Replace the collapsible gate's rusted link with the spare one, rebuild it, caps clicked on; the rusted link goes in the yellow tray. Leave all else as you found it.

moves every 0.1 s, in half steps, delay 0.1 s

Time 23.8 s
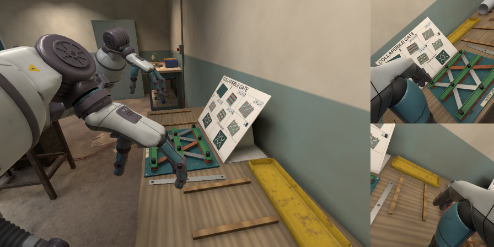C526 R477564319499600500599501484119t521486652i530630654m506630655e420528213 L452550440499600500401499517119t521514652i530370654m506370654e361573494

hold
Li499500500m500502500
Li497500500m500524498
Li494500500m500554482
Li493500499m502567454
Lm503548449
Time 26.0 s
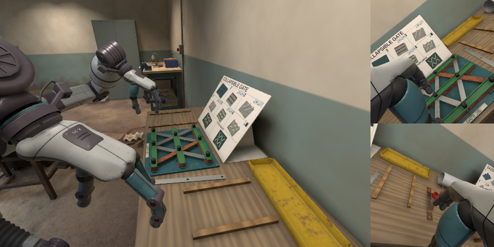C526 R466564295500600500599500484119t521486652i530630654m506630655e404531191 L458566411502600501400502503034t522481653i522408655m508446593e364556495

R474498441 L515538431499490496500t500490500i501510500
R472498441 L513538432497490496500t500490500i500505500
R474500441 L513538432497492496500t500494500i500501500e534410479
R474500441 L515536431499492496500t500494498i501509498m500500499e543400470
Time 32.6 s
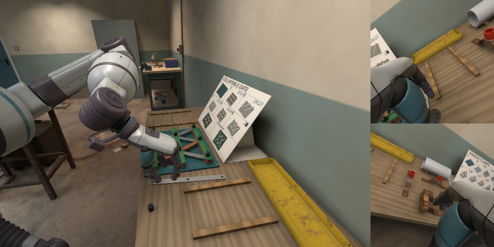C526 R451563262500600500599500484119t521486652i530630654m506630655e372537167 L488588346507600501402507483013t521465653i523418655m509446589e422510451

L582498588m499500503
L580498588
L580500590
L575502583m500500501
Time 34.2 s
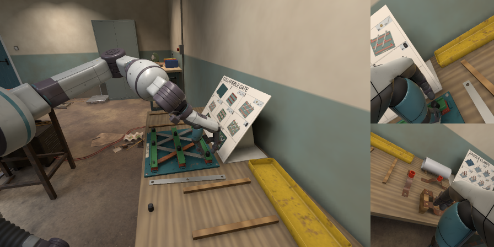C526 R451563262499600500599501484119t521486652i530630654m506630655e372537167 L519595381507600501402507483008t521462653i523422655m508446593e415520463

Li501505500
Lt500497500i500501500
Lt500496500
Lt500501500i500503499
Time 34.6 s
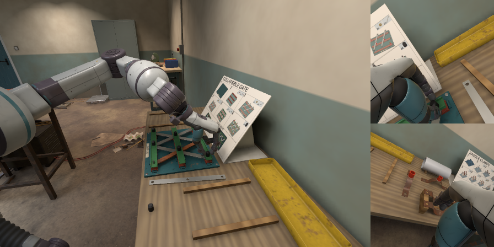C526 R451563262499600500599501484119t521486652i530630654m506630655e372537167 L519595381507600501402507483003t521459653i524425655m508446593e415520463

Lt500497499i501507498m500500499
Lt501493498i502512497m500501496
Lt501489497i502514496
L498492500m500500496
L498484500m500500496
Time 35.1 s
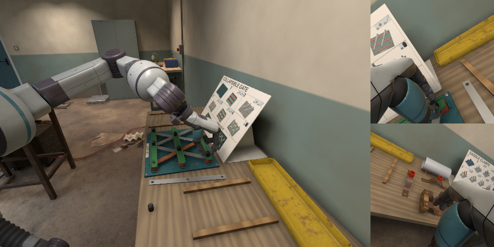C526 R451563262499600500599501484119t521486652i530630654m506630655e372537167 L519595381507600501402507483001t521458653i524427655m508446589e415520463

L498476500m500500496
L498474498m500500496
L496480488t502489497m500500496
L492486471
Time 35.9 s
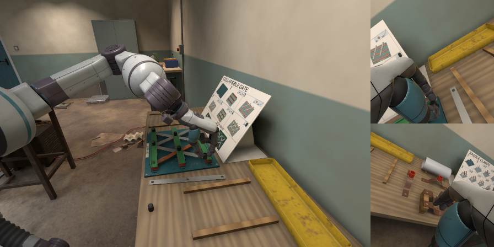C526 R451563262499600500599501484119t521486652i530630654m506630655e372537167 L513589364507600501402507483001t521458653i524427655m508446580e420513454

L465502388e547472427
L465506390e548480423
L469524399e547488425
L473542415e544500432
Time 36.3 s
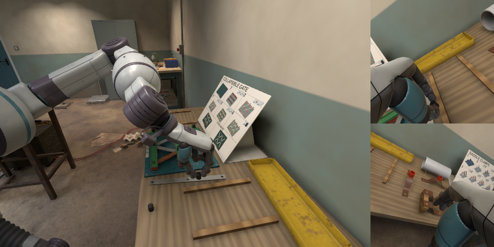C526 R451563262499600500599501484119t521486652i530630654m506630655e372537167 L505592338507600501402507483002t521458653i524427655m508445579e431508438

L483554444e534512453
L493554475e523522477
L497542494e515528494
L500526500e510530503
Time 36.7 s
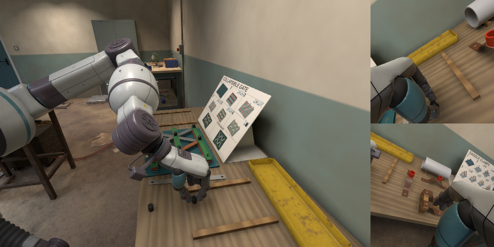C526 R451563262499600500599501484119t521486652i530630654m506630655e372537167 L504602333507600501402507483002t521458653i524427655m508445579e437512431

L500512500e504516503
Le502510502
hold
hold
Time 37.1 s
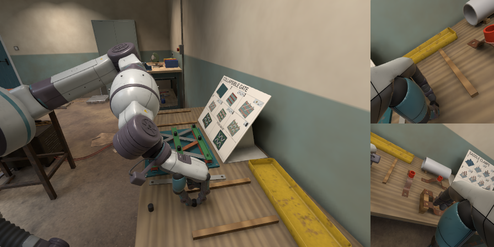C526 R451563262500600500599500484119t521486652i530630654m506630655e372537167 L504603332507600501402507483002t521458653i524427655m508445579e437515432

L500500502t501492498i501509498m500499500
Lt500497499i500503499m500499500
Lt500501500i500500499m500501500
Li500499500m500501500
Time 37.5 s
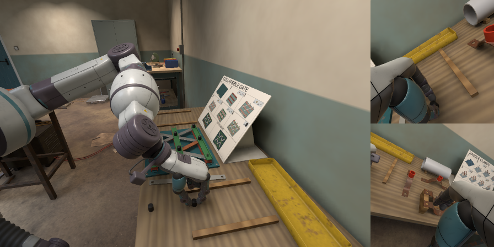C526 R451563262499600500599500484119t521486652i530630654m506630655e372537167 L503603333507600501402507483003t521459653i524426655m509444579e437515432

Lt500501500i500499500
L502496500i500499500
L500482500t500503500i499497500
L501464504t501507500i499492500m500500502
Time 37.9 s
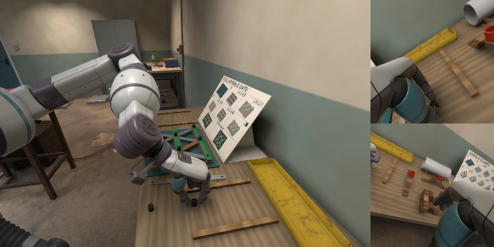C526 R451563262499600500599501484119t521486652i530630654m506630655e372537167 L504600333507600501402507483007t521461653i524424655m509445579e437514432

L501446522m500500505
L500436546t500503500i499496500
L501450585i500499500m500500509
L505474618e438516597
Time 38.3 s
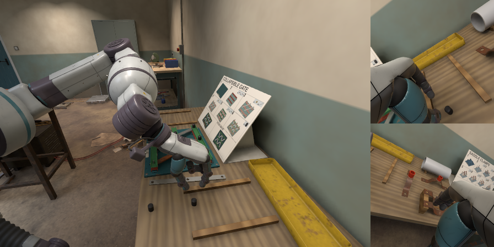C526 R451563261500600500599501484119t521486652i530630654m506630655e372537167 L504590343507600501402508483014t521466653i523418655m509446585e429510442

L507492634m500499505e431534606
L508500636m500500503e426538600
L505500634m500500503e423542593
L505498632e422544585
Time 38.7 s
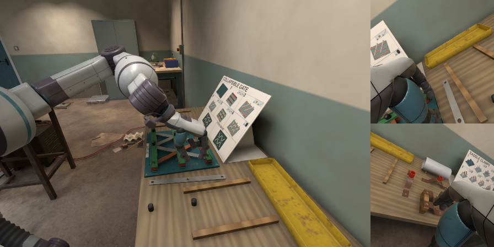C526 R451563262499600500599501484119t521486652i530630654m506630655e372537167 L505589372507600501402507483014t521466653i523418655m509446591e413518464

L505500632e421546577
L505500634m500500501e422550569
L505500634e425552560
L505500634e426554554
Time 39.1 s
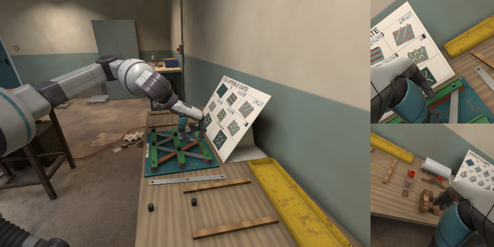C526 R451563262500600500599500484119t521486652i530630654m506630655e372537167 L506588401507600501402507483014t521466653i523418655m509446593e395529480

L505500632
L507500632
L506500626
L505502614
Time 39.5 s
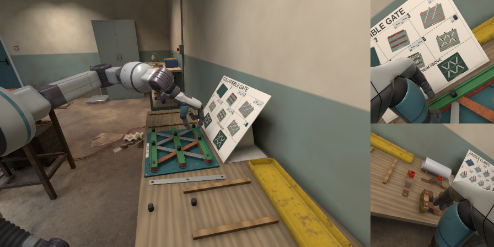C526 R451563262500600500599500484119t521486652i530630654m506630655e372537167 L507589430507600501402507483014t521466653i523418655m509446593e381540489

L503504584
L501508552502498500500
L501504524
hold
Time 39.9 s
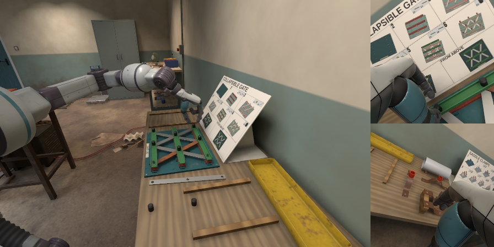C526 R451563262500600500599500484119t521486652i530630654m506630655e372537167 L508590443507600501402507483014t521466653i523418655m509446593e375544491

hold
hold
L500520498t500499500i500503500
L500538498t500495500i500506500
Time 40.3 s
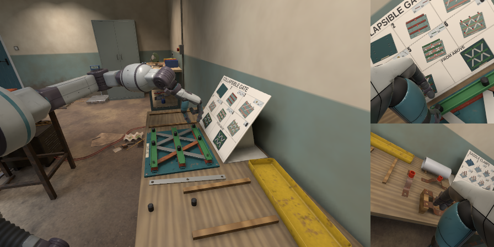C526 R451563262500600500599500484119t521486652i530630654m506630655e372537167 L508592443507600501402507483013t521465653i523419655m509446593e375544491

L502532498500502500500i500506500
L502514500t500496500i501507500
Lt500496500i501507500
Lt500499500i501507500
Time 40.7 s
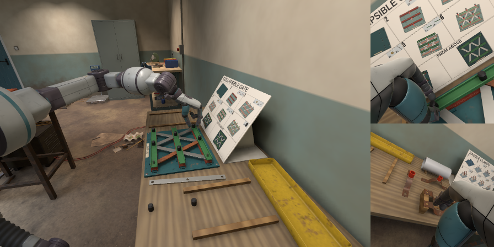C526 R451563262499600500599501484119t521486652i530630654m506630655e372537167 L508595443507600501402507483005t521461653i524426656m509446593e375545491

Lt500498499i500504498
Lt501494498i502508497m500500497
Lt501493498m500501496
Lt501492498i502510497
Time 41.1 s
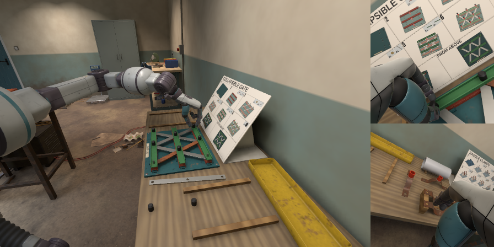C526 R451563262499600500599501484119t521486652i530630654m506630655e372537167 L508595443507600501402507483003t522459653i525427655m509446590e375545491

Lt501491498i501511497m500500496
Li501512496m500500496
L498492500t501490498i502513496m500500496
L498484500t501490497m500500496
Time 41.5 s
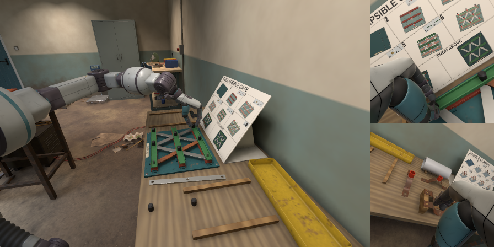C526 R451563262499600500599501484119t521486652i530630654m506630655e372537167 L508595443507600501402507483001t522459653i524428655m509446586e375545491

L500476500
L500474498m500500496
L500472486
L504474467t502489497i501511496m500499497
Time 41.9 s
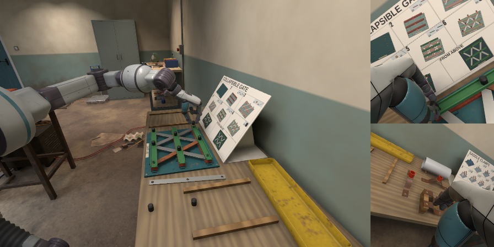C526 R451563262499600500599500484119t521486652i530630654m506630655e372537167 L508589441507600501402507483001t521459653i525429655m509446581e376544491

L507480432e538472483
L509488398e553464475
L510496378m500499499
L513498371
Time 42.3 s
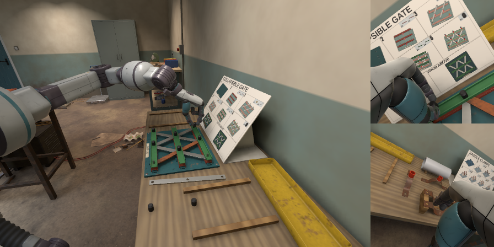C526 R451563262499600500599501484119t521486652i530630654m506630655e372537167 L510587419507600501402507483002t521459653i524429655m509444579e386536486

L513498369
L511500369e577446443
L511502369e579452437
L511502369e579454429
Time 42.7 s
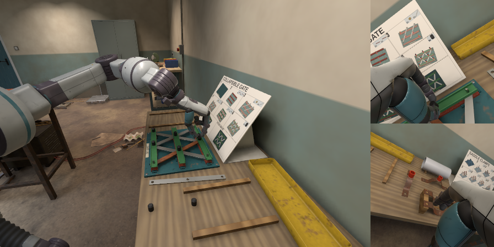C526 R451563262499600500599501484119t521486652i530630654m506630655e372537167 L512586394507600502402507483002t521459653i524429655m509444579e404523473

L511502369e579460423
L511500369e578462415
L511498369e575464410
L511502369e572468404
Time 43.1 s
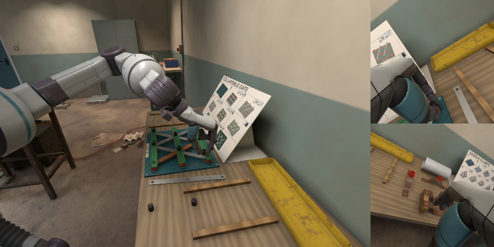C526 R451563262499600500599501484119t521486652i530630654m506630655e372537167 L515587365507600502402507483002t521459653i524429655m509444579e421515455

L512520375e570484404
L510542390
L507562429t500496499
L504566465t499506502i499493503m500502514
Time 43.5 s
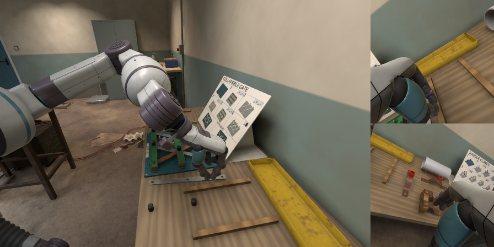C526 R451564261499600500599501484119t521486652i530630654m506630655e372537167 L517595342507600502402507483000t522452651i525436652m509444579e434513436

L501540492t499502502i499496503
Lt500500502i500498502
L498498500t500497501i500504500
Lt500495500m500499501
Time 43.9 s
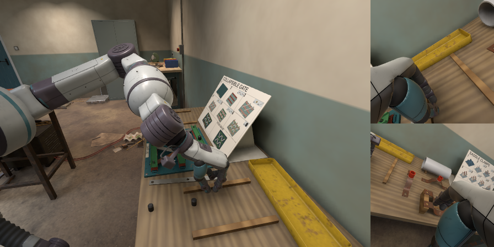C526 R451563262500600500599500484119t521486652i530630654m506630655e372537167 L517600341507600502402507483000t522453653i525433655m509446593e436515435

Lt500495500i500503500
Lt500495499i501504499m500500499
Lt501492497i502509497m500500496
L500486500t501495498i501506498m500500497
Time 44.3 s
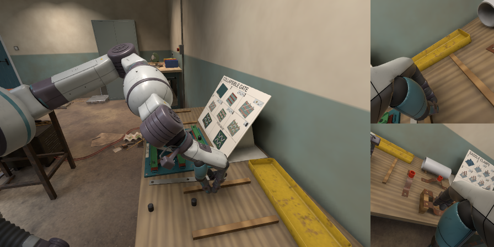C526 R451563262499600500599501484119t521486652i530630654m506630655e372537167 L517600341507600502402507483000t521451653i525435655m509446592e436515435

L498470502t500503499i499496499m500500499
L494458517t500510500i498487500m500500503
L491454539502502500500t500511500i498484501
L488464560516516498500i499490501
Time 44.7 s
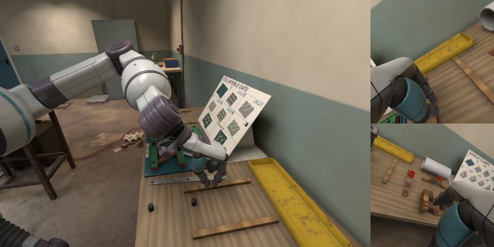C526 R451563261499600500599501484119t521486652i530630654m506630655e372537167 L516592345508600502402508484003t521459653i524425655m509446592e432512439

L483480573536532497500
L477494588546540496500e457492554
L472500607548542496500
L472506609548542496500
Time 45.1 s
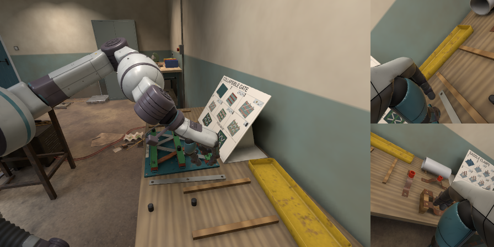C526 R451564261499600500599501484119t521486652i530630654m506630655e372537167 L512589365515595529402511515009t522462653i524421655m509446593e422510451

L474506596546542496500
L480510577534532498500
L484514565520518499500
L490520544
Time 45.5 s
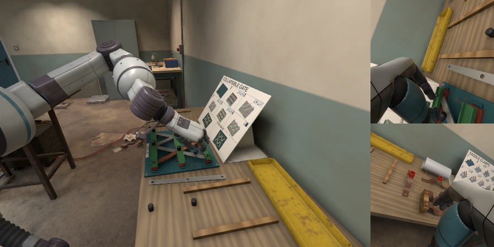C526 R451563262500600500599500484119t521486652i530630654m506630655e372537167 L507591384527584547409506540009t522462653i524421655m509446593e411512463

L496524519502502500500
L501518504
hold
hold
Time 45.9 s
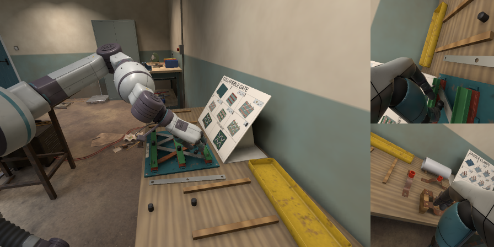C526 R451563262499600500599501484119t521486652i530630654m506630655e372537167 L507594386527584548409506541009t522462653i524421655m509446593e410514465

hold
L498508500
L498514500500498500500
L500518500
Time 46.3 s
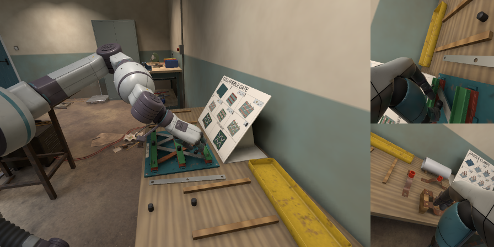C526 R451563262500600500599500484119t521486652i530630654m506630655e372537167 L507596387527584548409506541009t522462653i524421655m509446593e410514465

L500516498
L500512500
L500508500
Le502508502
